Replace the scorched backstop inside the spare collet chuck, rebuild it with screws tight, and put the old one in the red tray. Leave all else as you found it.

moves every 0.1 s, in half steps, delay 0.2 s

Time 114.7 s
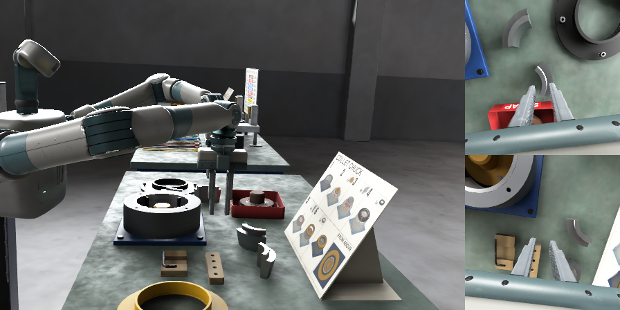C512 R500608551499600500599501511030e440545491 L484612669501600500488500599030e426536730

R619506396
R597516416
R570526438 L497498500
R540522463497502497500
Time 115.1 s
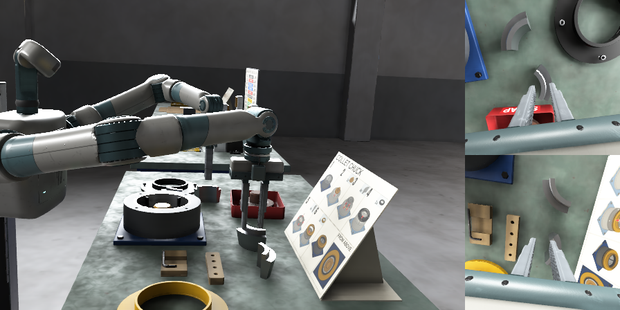C512 R522610533499600501599501511030e444550496 L483613669500600500488500599030e425537732

R518512484
hold
hold
hold
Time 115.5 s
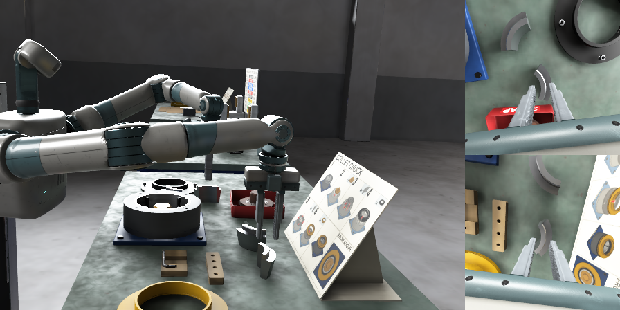C512 R529613527499600500599501511030e447554502 L483613669499600500488500599030e425537732

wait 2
R499498499
R500498500 L500500500
hold
R499500501
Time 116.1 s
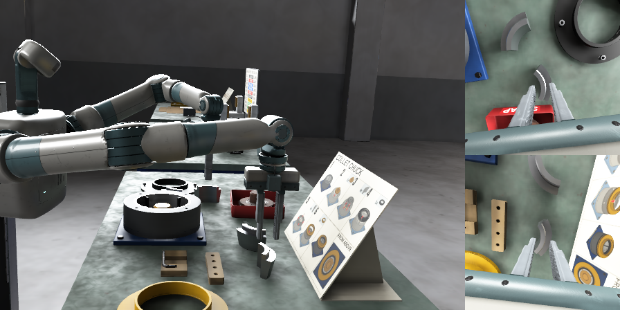C512 R529613527500600500599500511030e447554502 L482613669499600500488500599030e425537732

L500498500
hold
hold
hold
R496514498500502500500 L494514500499498499500
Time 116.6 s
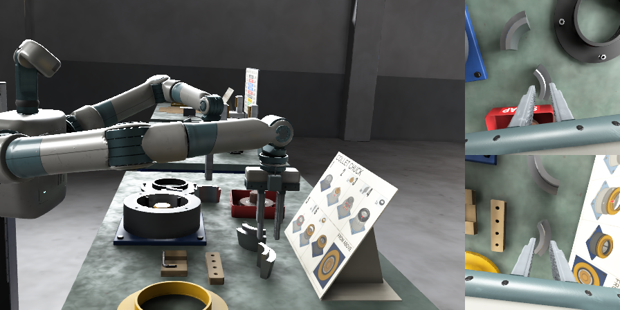C512 R529614527500600500599500511030e448554502 L483614670499600500488500599030e425537732

R493530498500504500500 L493530501499496499500
R493540498 L493540501
R494536500501504499500 L494536500
R496528498 L496530498
R496522498 L497522497
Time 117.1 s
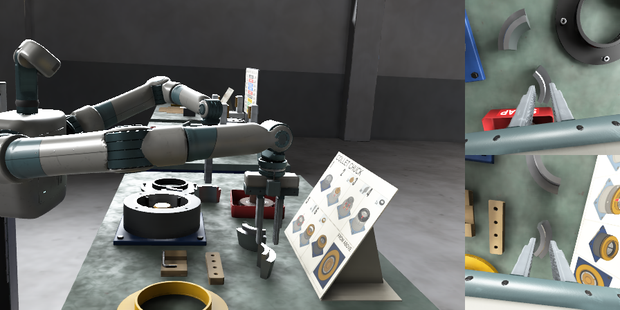C512 R529618527500600500600500509030e448556501 L482618670500600499486500599030e425539733

R497514500 L499514499
hold
hold
hold
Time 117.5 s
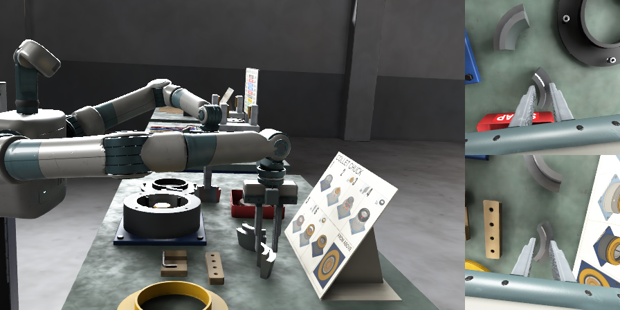C512 R529622527500600500600500508030e447558499 L482623670500600499486501599030e426542733

hold
L497498500501500499470
L497500500
L497498500
L497492500
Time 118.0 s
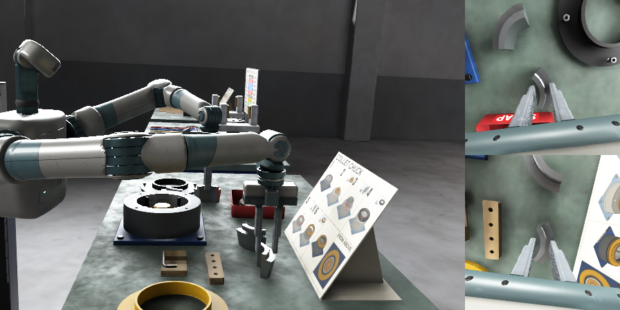C512 R529623527500600500600500508030e447559499 L482623670500600500486500599022e426542733

L499468499
L496438496e496472490
L492404483500500500500e495452480
L482382465
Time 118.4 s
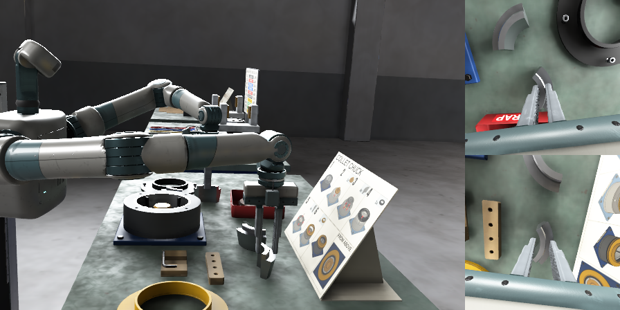C512 R529623527500600500600500508030e447559499 L482622670500600500486500599014e426542733

L466386436
L453402408
L441424386e521440437
L436440374e526440425
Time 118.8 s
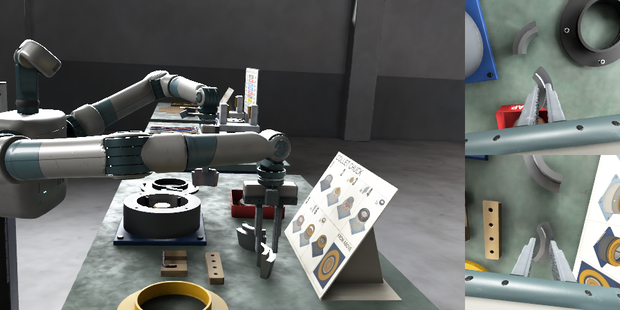C512 R529622527500600500600500508030e447558499 L479604663500600500486500599014e424533730

L432452367500502500500e527440418
L429460364e529444411
L428468363e531448404
L429476364e530452396
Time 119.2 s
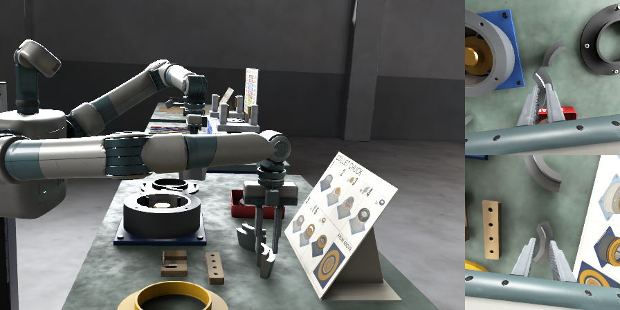C512 R529623527500600500600500508030e447559499 L468595642500600500487500599014e428523719

L430484366e530456391
L434492373500502500500e526462392
L447510402e525478412
L464524435e524496440
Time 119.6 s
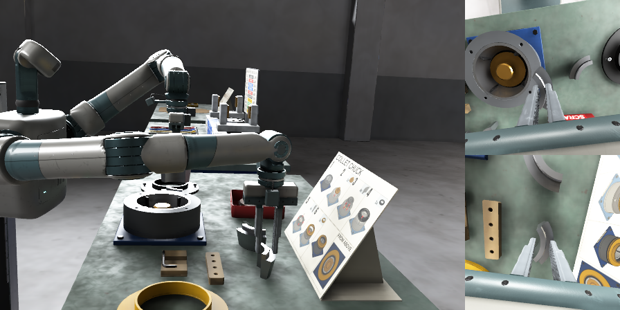C512 R529623527500600500600500508030e447558499 L457592619500600501487499599014e432514702

L483524470e518506470
L493512490e510508488
Le504506496
hold
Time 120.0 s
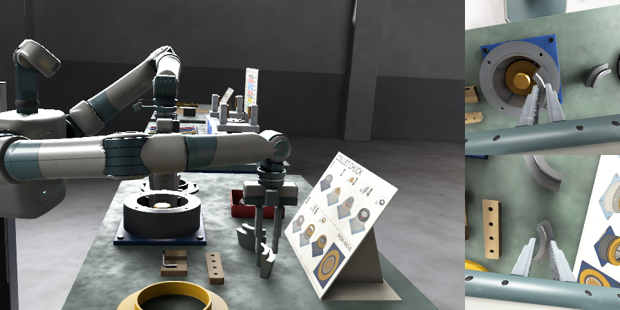C512 R529623527500600500600500508030e447558499 L451596608500600501488499599014e436511690

hold
hold
L497516500500498500500
L496538498500496500500
L496550496
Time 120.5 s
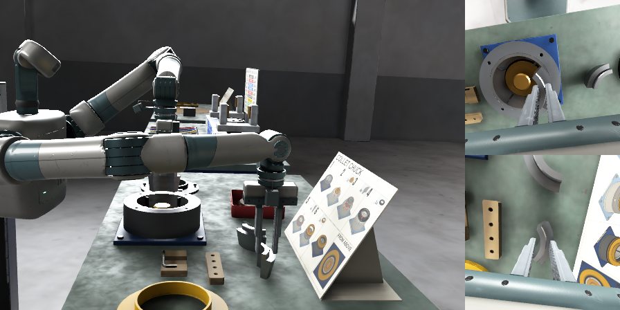C512 R529623527500600500600500508030e447559499 L451596608500600501488499599014e436511689

L499546493e520518484
L498542491e521518481
L498538489e521518481
L498532491e518518484
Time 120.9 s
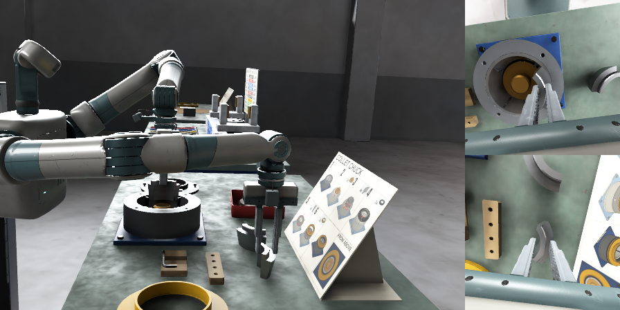C512 R529623527500600500600500508030e447559499 L451604607500600500486499599014e439514688

L499524493e513514488
hold
hold
hold
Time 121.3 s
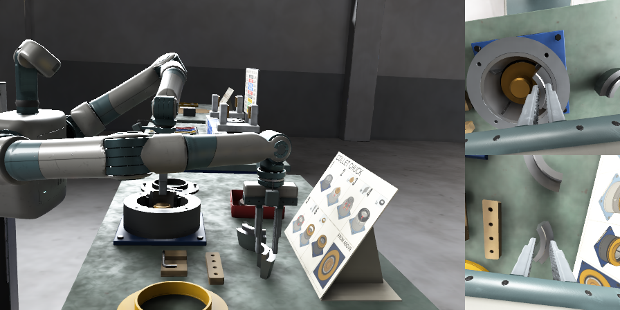C512 R529623527500600500600500508030e447559499 L451612605500600501486499599014e441516685

hold
R497500500500500500470 L499498499499500499516
hold
L497498500
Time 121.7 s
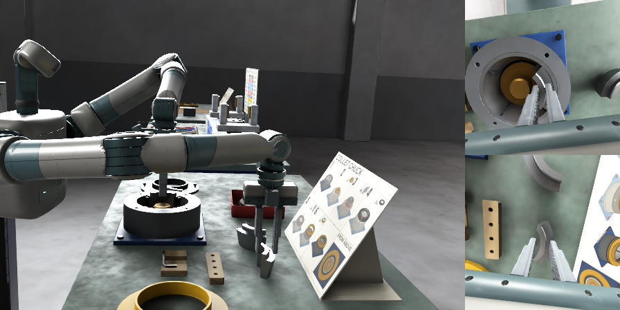C512 R529623527500600500600500508028e447559499 L451612605500600501486499599016e442517685

R496492501 L497492503
R496466501 L497472506
R493436504 L498452515500504500500
R484398518e496444520 L498450545500520500500
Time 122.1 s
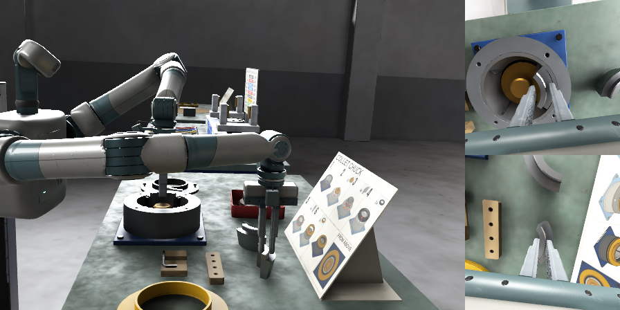C512 R529623527500600500600500508014e448559499 L451612605500600500486500599030e441516685

R466376537 L497462579500538500500
R442386567499498499500 L497482612500554500500e476534609
R418410592 L498498630500562500500e471548625
R402438609 L499510637500566500500e464558632
